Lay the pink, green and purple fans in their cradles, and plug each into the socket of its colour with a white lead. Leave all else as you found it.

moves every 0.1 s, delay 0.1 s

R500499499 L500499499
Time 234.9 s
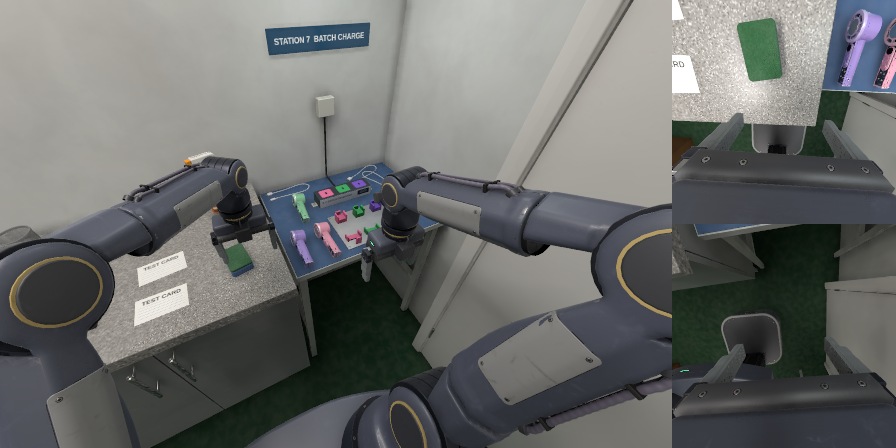C543 R530625341500600500592500540110e564538276 L445627355500600500592500540110e430552280 E476543

L499498491
L499496478
L498493461
L498491449
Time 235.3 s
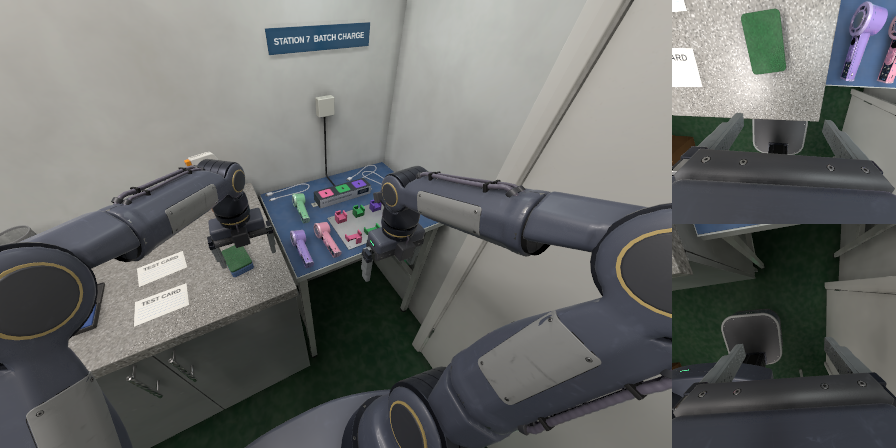C543 R530625341500600500592500540110e564538276 L444626347500600500592500540110e428547272 E476543

L498490441
L498489438500499500500
L498489435
L498489435
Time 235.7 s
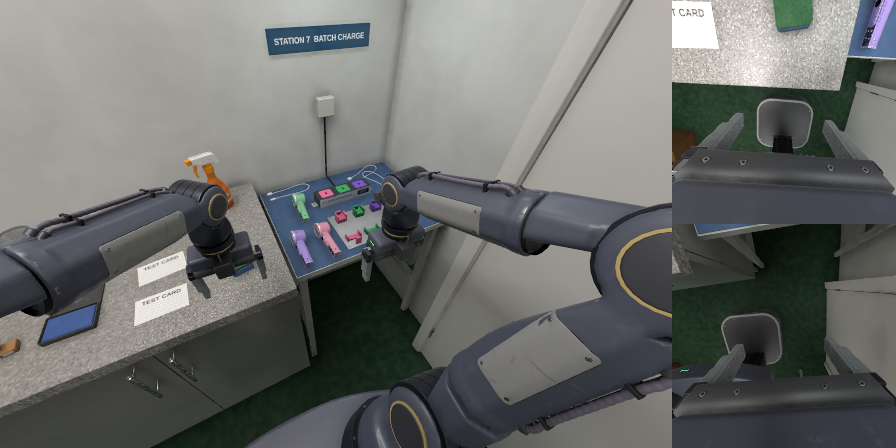C543 R530625341500600500592500540110e564538277 L444622322500600501591500541110e423538250 E476543

L498489436
L498489437499499500500
L498489438
L498490441
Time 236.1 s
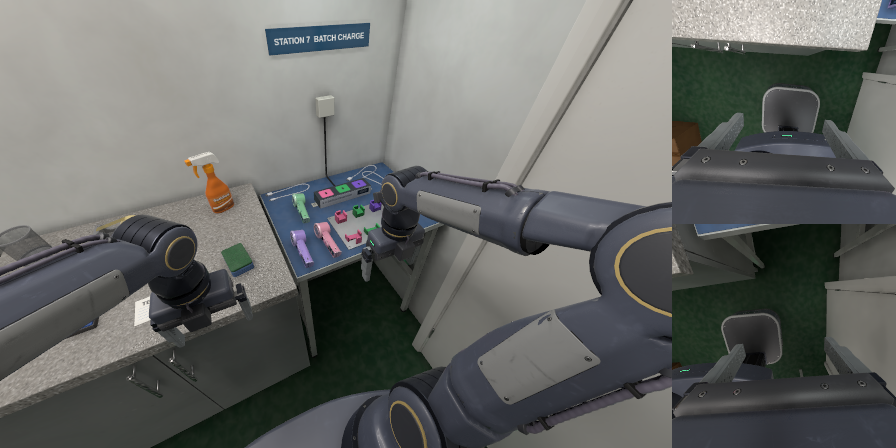C543 R530625341500600500592500540110e564538277 L443618300500600501591500542110e420536231 E476543

L499491450
L499493462
L500496477
L500498490
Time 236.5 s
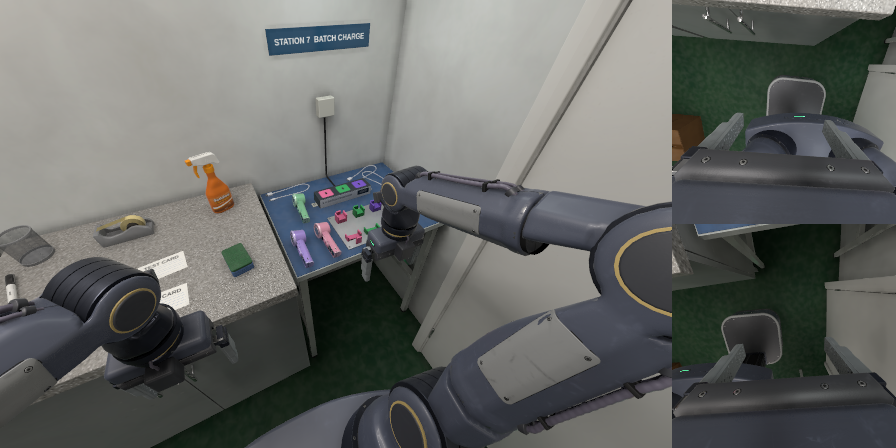C543 R530625341500600500592500540110e564538277 L442615281500600501591500542110e417539211 E476543

hold
hold
hold
R500497499 L500497499
